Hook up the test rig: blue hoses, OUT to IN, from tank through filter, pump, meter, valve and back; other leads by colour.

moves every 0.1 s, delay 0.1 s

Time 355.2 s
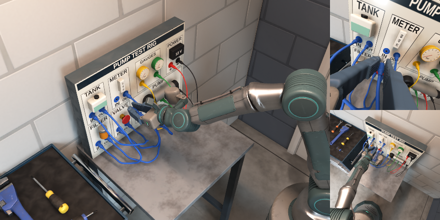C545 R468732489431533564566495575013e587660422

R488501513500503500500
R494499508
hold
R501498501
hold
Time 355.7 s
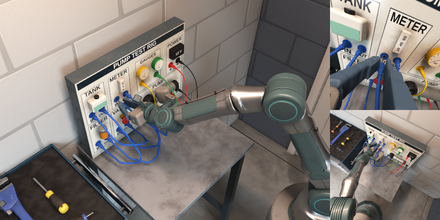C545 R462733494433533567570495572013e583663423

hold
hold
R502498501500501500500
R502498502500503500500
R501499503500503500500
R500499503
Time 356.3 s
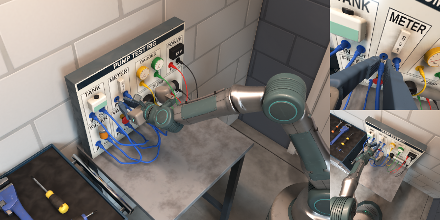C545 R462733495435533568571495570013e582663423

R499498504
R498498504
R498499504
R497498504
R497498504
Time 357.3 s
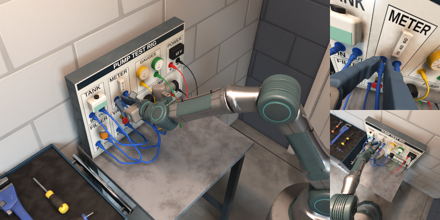C545 R459733498436534569572495569013e579665425

hold
hold
hold
R502498500
hold
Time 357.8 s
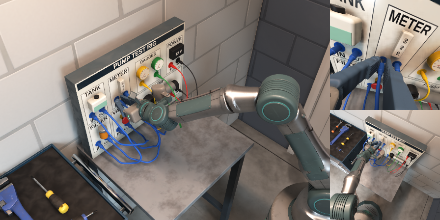C545 R459733498436533569572495569013e579665425

R502498500500500501500
R502496500503500504500
R501495501507500506500
R500493502509500508500
R500493502509500509500
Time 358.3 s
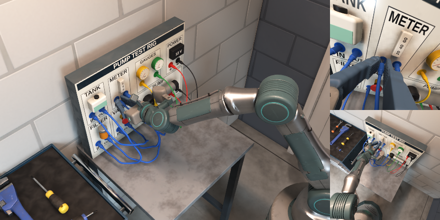C545 R459733498434526571572495569013e578666425

R499493503509500509500
R499493503510500509500
R499493504510500510500
R498493504509499509500
R497494505
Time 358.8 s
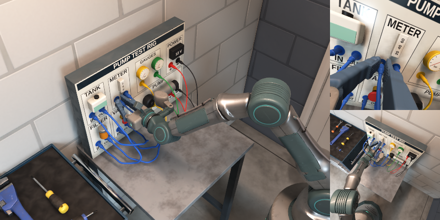C545 R459732498431504572572496569012e574669426

R496494507501500502500
R494494509
R492495510
R490495512
R489495513
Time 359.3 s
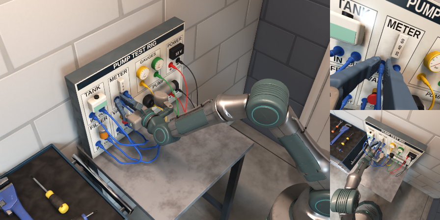C545 R458731499430503572572495570012e572671428

R487495515
R485495517
R484495519
R486495516
R489495514
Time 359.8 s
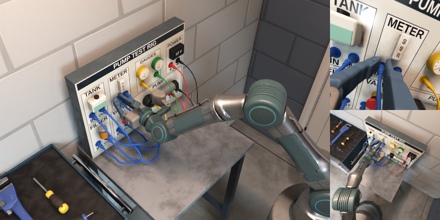C545 R456731501430503572571496570012e571672429

hold
hold
R496497506501500501500
R502498499500500500510
R504498499500500500506
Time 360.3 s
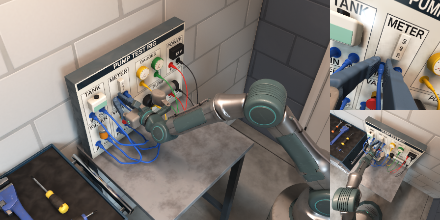C545 R456731501430503571571496570013e571672429

R505498499
R508497497
R512496493
R518493485
R521492480
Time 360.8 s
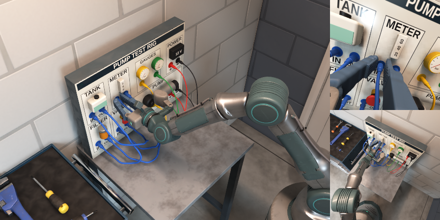C545 R460730497430503571571496570019e575668426

R526489475498501499500
R532487469497502498509
R537488463496502496500
R540492461495501495516
R541495460495500495500
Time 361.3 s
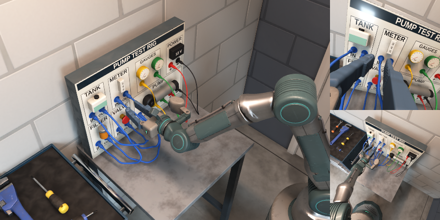C545 R475726482431509572572496569032e587659418

R542496460496500495508
R541495460496500495500
R539493462495500495505
R530487472493501494500
R520482482492502493500
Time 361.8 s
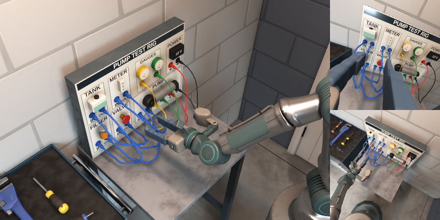C545 R498722460433523571572495570049e615649407

R511484490493501494500
R505489494496500496500
R502494497498500498500
hold
hold
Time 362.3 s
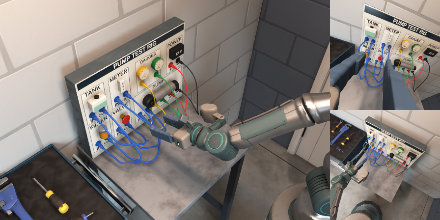C545 R500717457435532569572495569049e623648407

hold
hold
R504499509502500501500
R506498520503501501494
R508498534505501502500
R510498544508501503489
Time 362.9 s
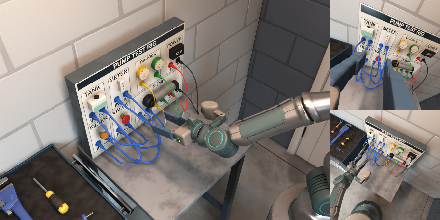C545 R501717463436529571573494568043e622648407

R512500551508501503500
R512499553508501502495
R513499554507500502500
R513499554506500502494
R513499554506500502500
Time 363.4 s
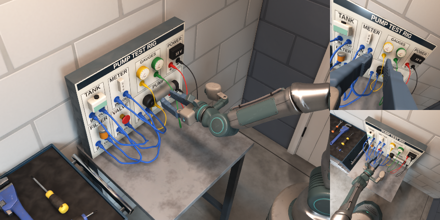C545 R507718491435517574573488567028e618648412

R511500554506499501500
R508503552504498501500
R504508549503499501500
R496516541
R487522533501500500503
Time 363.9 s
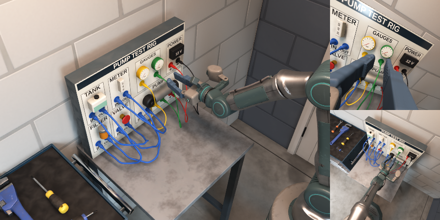C545 R510721519433510573572483568026e610652425

R483521526
R482516522
R484510518
R486507515
R490504510
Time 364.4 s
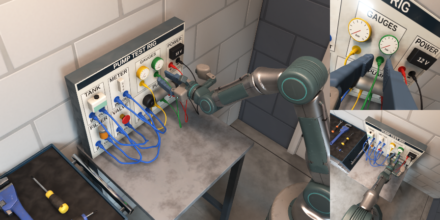C545 R501731533433510573572483568030e597659438

R493502506
hold
R500498500
hold
hold
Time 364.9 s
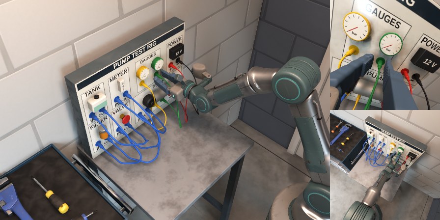C545 R498732535433510573572483568030e594662441

hold
hold
R501499499
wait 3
R498500501501500500490
R494501503
R492501504
R493501503
R496499500
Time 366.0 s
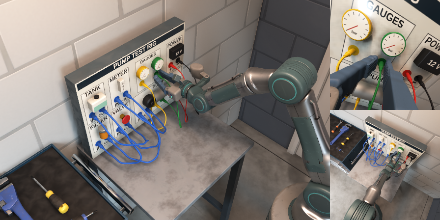C545 R495733537433510574572482568019e592663442

R499499499
R500499498500499501500
R500499498500499501480
hold
hold
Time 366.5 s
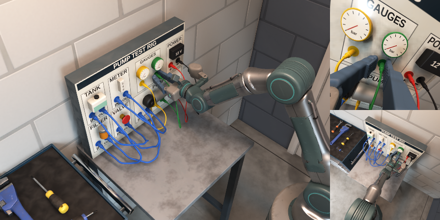C545 R494733537432509573571483568020e591664443

hold
hold
R500499498
hold
R498499500
R496499502
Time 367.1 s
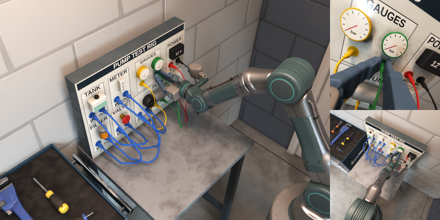C545 R494733537433509573572483568010e591664443

R495499503
R493499505
R492499506
R492499506
hold
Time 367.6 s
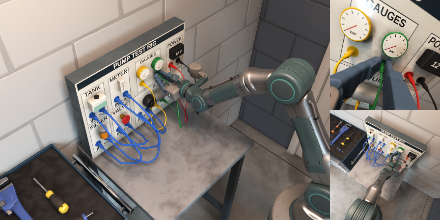C545 R494733537433510573571483568010e591665443

hold
R497499502
R502499499500500501510
R503498498500500500506
R504498499
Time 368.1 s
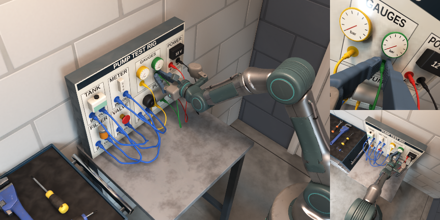C545 R494733537433510573571484568013e591664443

R506497496
R509496492
R513494486
R518492481499501499500
R525489474498503496500
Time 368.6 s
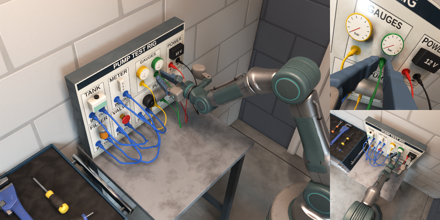C545 R498732533433510573571483568016e594662440

R529486469497504494509
R532486467496504492500
R533488467494504492517
R534489467494503493500
R534490466494502494511
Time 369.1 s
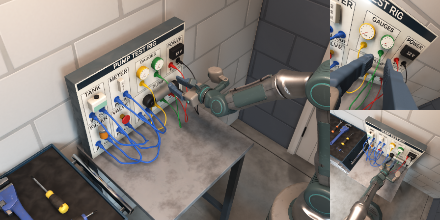C545 R515726516440523576574479564033e610651424

R535491466493501494500
R534491466493500495507
R532491468493499497500
R529491471494499498500
R521493478496499499500
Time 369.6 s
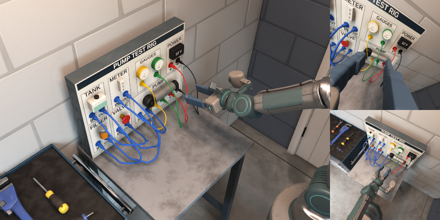C545 R533721499442536573572481566048e633647407

R513496486497499500500
R506498494
R503499498499500500503
R501499499500500500503
R501498500500500500503
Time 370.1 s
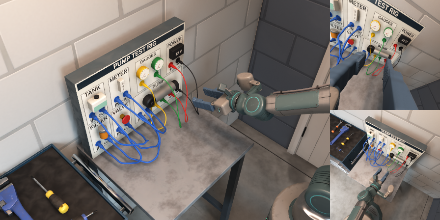C545 R537720494442539571571483568048e642647400

R501498499500500500503
hold
R501499499
hold
hold
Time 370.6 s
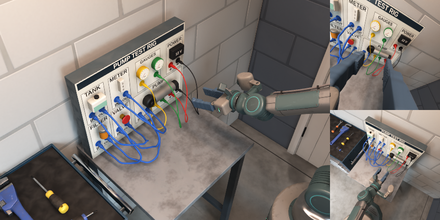C545 R537720494442539571571483568051e642647400

hold
hold
hold
hold
hold
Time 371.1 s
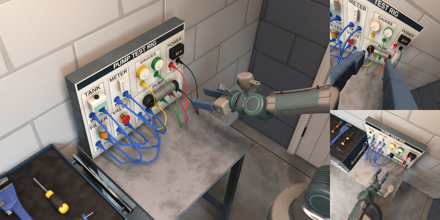C545 R537720494442539571571483568051e642647400

done
